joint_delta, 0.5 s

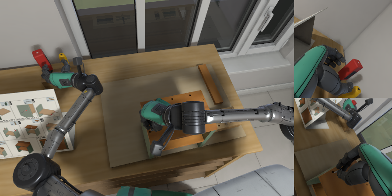R joints 104 7 -74 108 76 -80 51, 321 179 281, -1 0 -100, 60 80 0, 1, tips 15 38 124, 24 53 126, 6 55 125, -10 40 65, -21 39 58. L joints 59 69 -57 93 -1 -91 172, 569 593 233, 81 53 -24, 55 -83 0, 54, tips 15 -12 124, 21 -81 126, 4 -82 126, -13 -82 122, -28 -84 110. Torso joints 278. Base. Camera 78 174 880, 50 4 -87, 9 -100 1

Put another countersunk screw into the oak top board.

R497495495497494504502499t500501500i500499499m500500499r500500500l500500500 L500500500500500500500499t500500500i500500500m500500500r500500500 B500500500
